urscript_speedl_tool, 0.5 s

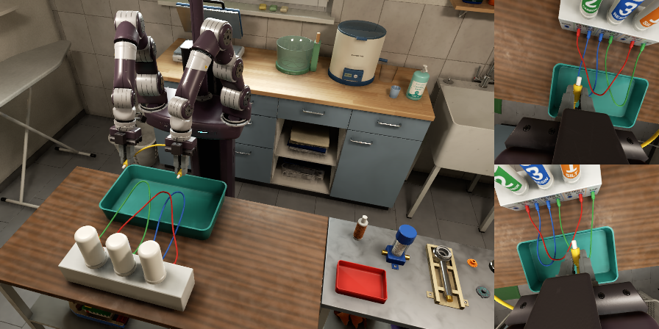R -398 826 945, -6 96 -27, -97 0 24, 14. L -202 824 897, -5 97 -25, -97 1 23, 14. Base. Camera 1148, 2 66 75, 100 -3 0

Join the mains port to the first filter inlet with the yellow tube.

speedl(in_tool([0.000, -0.003, 0.000, 0.00, 0.00, 0.00]), a=5) # right
rq_move(255) # right
speedl(in_tool([0.000, -0.003, 0.000, 0.00, 0.00, 0.00]), a=5) # left
rq_move(255) # left
set_base([0.000, 0.003, 0.000])
